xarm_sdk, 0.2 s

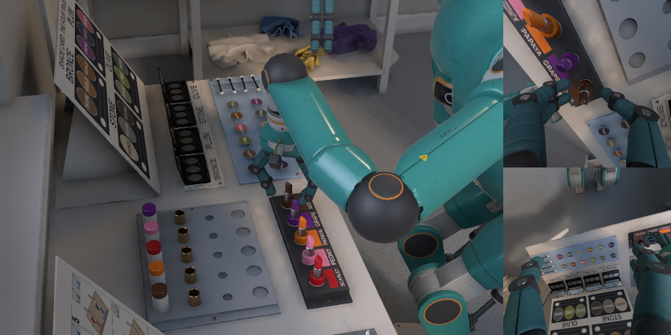R 385 -49 256, 0 0 -100, 0 100 0, 126, tips 0 -75 146, 12 74 147, -12 74 147. L 447 176 43, -4 1 -100, 94 -33 -4, 43, tips 0 29 145, 12 -32 146, -12 -31 146. Camera 518 1133 816, -1 -80 -60, -100 1 0
right.set_servo_cartesian([384.8, -48.6, 255.6, 180.0, 0.0, 179.9])
right.set_gripper_position(850)
right.move_thumb(0.0, -74.9, 145.6)
right.move_index(11.5, 73.6, 146.7)
right.move_middle(-11.5, 73.6, 146.7)
left.set_servo_cartesian([446.9, 175.9, 43.1, -177.5, 0.4, 70.6])
left.set_gripper_position(292)
left.move_thumb(0.0, 28.8, 145.3)
left.move_index(11.5, -31.7, 146.4)
left.move_middle(-11.5, -31.5, 146.5)

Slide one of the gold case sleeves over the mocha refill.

right.set_servo_cartesian([384.7, -48.5, 255.6, 180.0, 0.0, 179.9])
left.set_servo_cartesian([446.9, 175.9, 43.7, -177.5, 0.4, 70.6])
left.set_gripper_position(276)
left.move_thumb(0.0, 29.2, 145.2)
left.move_index(11.5, -28.4, 146.4)
left.move_middle(-11.5, -29.3, 146.5)
